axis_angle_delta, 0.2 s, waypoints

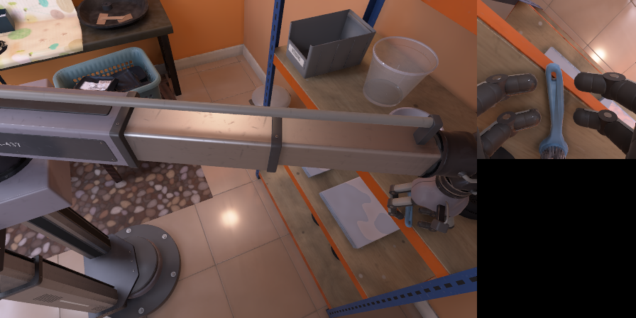R 863 -424 6, 0 0 -100, -69 73 0, 30, tips 18 -23 131, 18 23 131, -18 23 130, -18 -23 131. Camera 398 -491 601, 21 51 -83, 92 -38 0

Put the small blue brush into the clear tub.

position: 0.0 0.0 -0.3; rotation: -0.97 0.22 0.06 0.1; index: 0.0 0.0 0.0; middle: 0.0 0.0 0.0; ring: 0.0 0.0 0.0
